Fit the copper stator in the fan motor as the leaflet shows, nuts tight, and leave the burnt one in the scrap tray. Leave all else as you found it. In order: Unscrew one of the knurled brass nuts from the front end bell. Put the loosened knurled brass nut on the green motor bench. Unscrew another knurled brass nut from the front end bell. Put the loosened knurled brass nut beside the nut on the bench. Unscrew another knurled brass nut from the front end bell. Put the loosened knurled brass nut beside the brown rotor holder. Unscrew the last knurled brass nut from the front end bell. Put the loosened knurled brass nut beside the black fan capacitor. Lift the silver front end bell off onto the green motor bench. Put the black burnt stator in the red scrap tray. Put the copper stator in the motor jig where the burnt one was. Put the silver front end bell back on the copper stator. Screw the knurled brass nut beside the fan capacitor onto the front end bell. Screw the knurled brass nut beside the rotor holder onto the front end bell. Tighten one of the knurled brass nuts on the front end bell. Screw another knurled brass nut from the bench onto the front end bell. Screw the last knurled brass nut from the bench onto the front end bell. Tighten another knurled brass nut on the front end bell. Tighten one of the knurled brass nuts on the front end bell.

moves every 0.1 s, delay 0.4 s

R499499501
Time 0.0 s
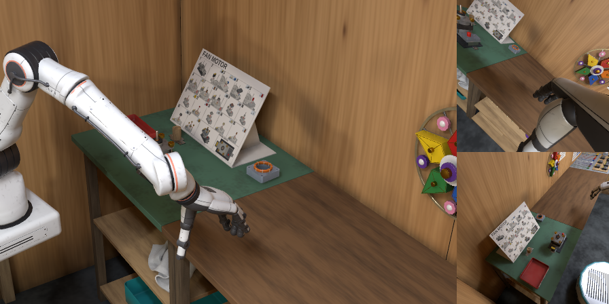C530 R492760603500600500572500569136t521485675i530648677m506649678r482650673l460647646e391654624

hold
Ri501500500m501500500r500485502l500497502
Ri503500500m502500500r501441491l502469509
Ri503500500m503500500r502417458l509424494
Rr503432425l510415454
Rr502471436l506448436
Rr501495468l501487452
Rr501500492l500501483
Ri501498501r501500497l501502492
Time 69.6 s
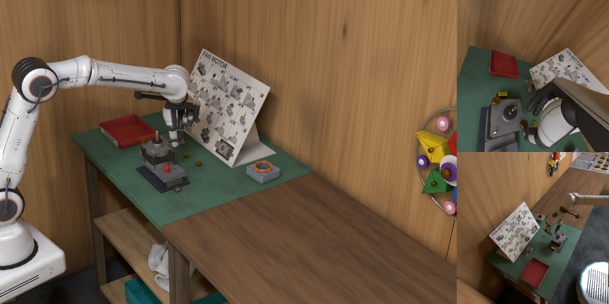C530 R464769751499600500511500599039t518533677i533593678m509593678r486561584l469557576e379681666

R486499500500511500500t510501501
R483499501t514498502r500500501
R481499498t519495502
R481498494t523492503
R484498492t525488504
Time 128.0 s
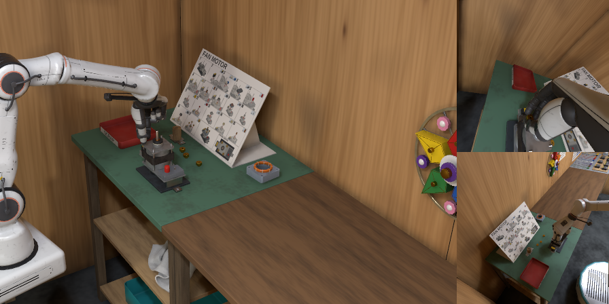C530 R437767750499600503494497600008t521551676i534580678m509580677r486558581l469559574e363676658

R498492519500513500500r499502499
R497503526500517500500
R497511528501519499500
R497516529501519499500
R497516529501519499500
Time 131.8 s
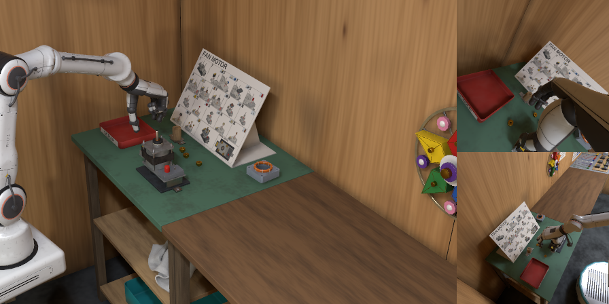C530 R438765774502600503565496576079t521516677i534617678m509617678r486557592l469556583e360676663

R510521475498508500500
R503529491
R500529498
R500520499
R500509499
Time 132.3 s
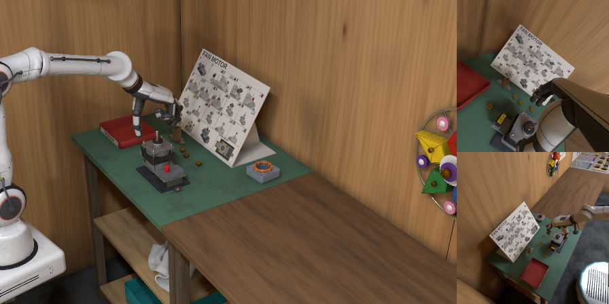C530 R448760750502600503582497558100t521506677i534627678m509627678r486557594l470556585e353674653

hold
R500500499
hold
hold
hold
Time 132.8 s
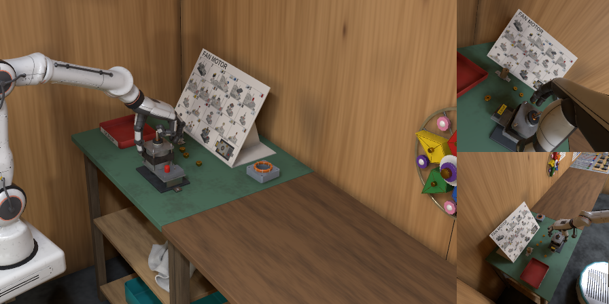C530 R449772748502600501583498555100t521505677i534627678m509627678r486557594l470556585e355675655

R499499498
hold
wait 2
Rt500504500i500496500m500495500
hold
Rt500504500i500496500m500495500
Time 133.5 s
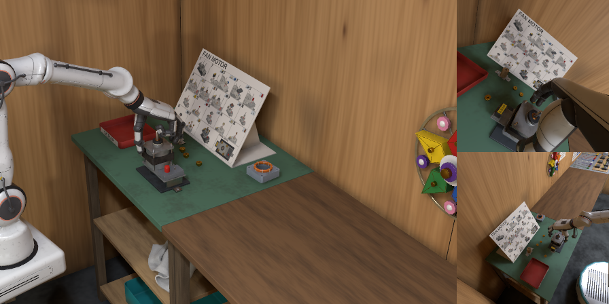C530 R448772748502600501583498555100t521505677i534627678m509627678r486557594l470556585e355674654

Rt500504500i500496500m500495500
Ri500496500m500495500
Rt500503500i500495500m500495500
Rt500504500i500495500m500495500
Ri500495500m500499500
Rt500504500i500495500m500501500
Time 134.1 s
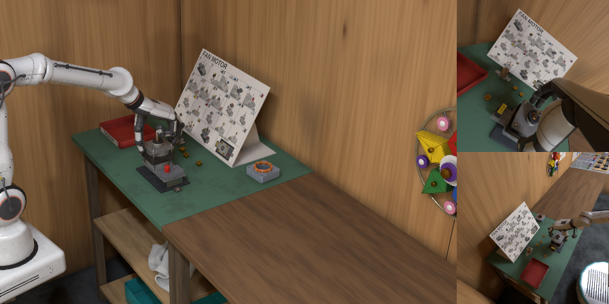C530 R448772748502600501583498555088t521511677i534621678m509620678r486557594l470556585e355674654

Rt500499500i500500499m500499500
Rt501506500i500497500m500495500r500500498l500500499
Rt501513499i499494500m500492499r500500496l501500496
Rt501518499i499491500m500491498r500500496
Rr500500496l501501496
R500498499t501519498i500490499m500490498r500500496l501501496
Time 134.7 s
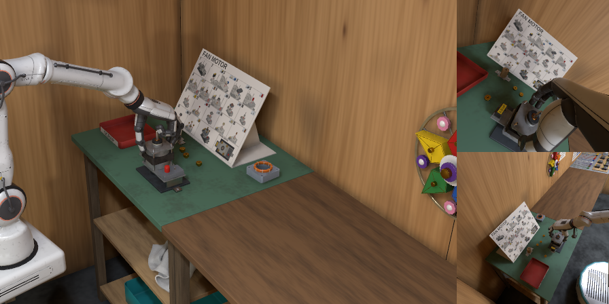C530 R448772748502600501583498555080t521514677i534616678m509616678r486557594l470556585e355674654

R500497499r500501496
R500494499r500501496l500501497
R500491499r500501496l500501497
R500488499
R499486499r500501496l500501497
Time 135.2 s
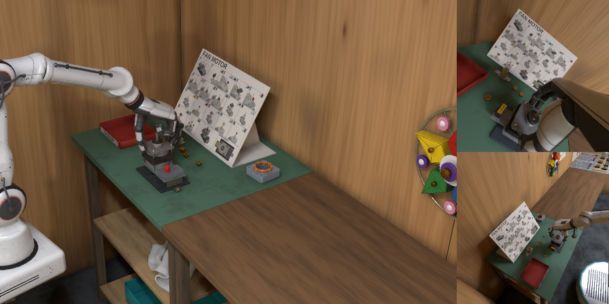C530 R449772748502600501583498555077t521516677i534614678m509614678r486557587l470557578e355674654

R499482500
R500478500
R500472499r499502498l500501499
R500463499
R507462497
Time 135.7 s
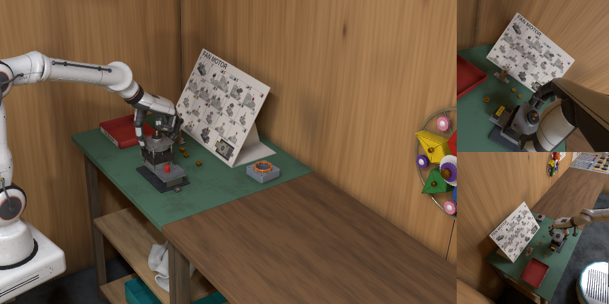C530 R448767748502600501583498555077t521516677i534614678m509614678r486558582l469558574e354674653

R519467494
R531485490
R539506488
R543521487
R544524486
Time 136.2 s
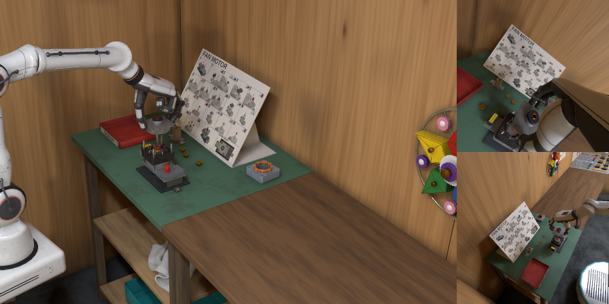C530 R451750747502600501583497555077t521516677i534614678m509614678r486560580l469559572e352674651

R544524485
R543523486
R543524487
R543525487
R538530488
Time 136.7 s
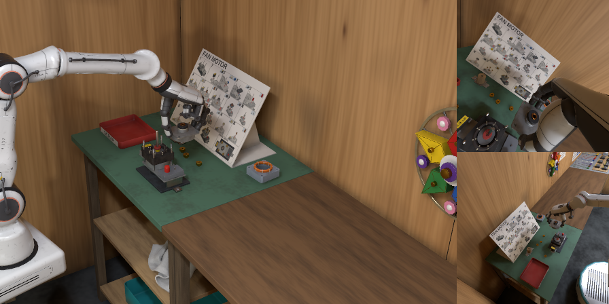C530 R472756741501600501583499556077t521516677i534614678m509614678r486560580l469559572e362676658

R530537490
R518542493
R508543497
R501538499
R499529499
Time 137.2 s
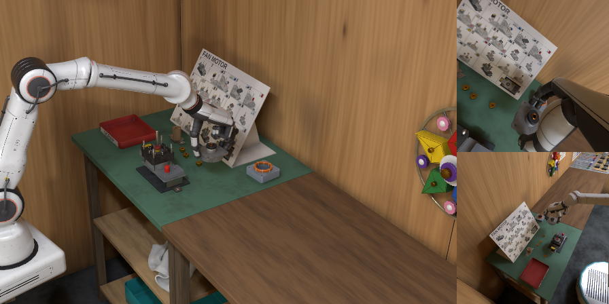C530 R494771734500600501583499556077t521516677i534614678m509614678r486560579l469559572e379681664

R498519499
R498513500
R499507500
hold
hold
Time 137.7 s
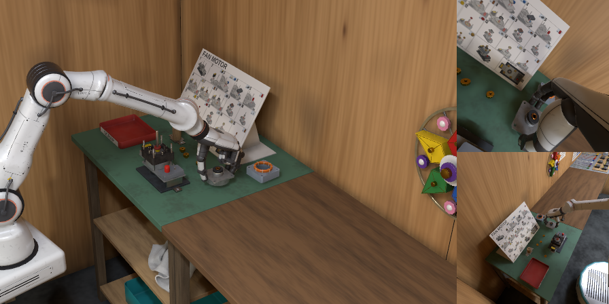C530 R498790733501600501583498556077t521516677i534614678m509614678r486560579l469559572e387685667

hold
R499500500t501514499i499493499m500492499
R499501500t500505500i500498500m500497500
R499500499t500499500i500501500m500501500
R499499499t500499500i500501500m500501500
Rt500499500i500502500m500502500
R499497500t500498500i500502500m500502500
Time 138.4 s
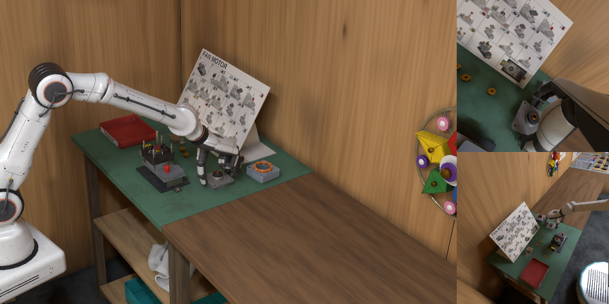C530 R498794733502600502583498555077t521515677i534614678m509614678r486560579l469559572e389686668

R499489500t500495500i500507500m500507500r500499502l500499502
R499479500t500491500i500511500m500511500r501496504l500500504
R495468500t500493500r500498508l500499505
R488463502t500497500i500504500m500504500r500499506l502497508
R476464507r500500504
R464472511r500500503l501499503
R458475512r500500503l500500503
